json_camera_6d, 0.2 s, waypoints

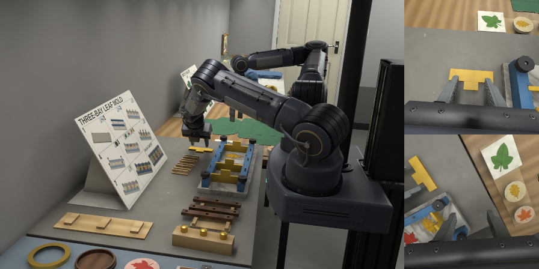R 144 -73 1646, -3 95 32, 57 -24 79, 57. L -9 34 1591, 11 54 83, 98 10 -20, 48. Base. Camera 570, 3 -95 -31
{"right": {"position": [0.144, -0.073, 1.646], "rotation": [-0.823, -0.205, 0.530, 0.568, -0.243, 0.787], "gripper": 0.057}, "left": {"position": [-0.009, 0.034, 1.591], "rotation": [0.189, -0.835, 0.517, 0.975, 0.099, -0.197], "gripper": 0.048}, "base": [0.000, 0.000, 0.000]}

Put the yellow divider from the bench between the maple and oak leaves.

{"right": {"position": [0.144, -0.073, 1.646], "rotation": [-0.823, -0.205, 0.530, 0.568, -0.243, 0.786], "gripper": 0.057}, "left": {"position": [-0.009, 0.040, 1.593], "rotation": [0.189, -0.835, 0.517, 0.976, 0.099, -0.197], "gripper": 0.048}, "base": [0.000, 0.000, 0.000]}
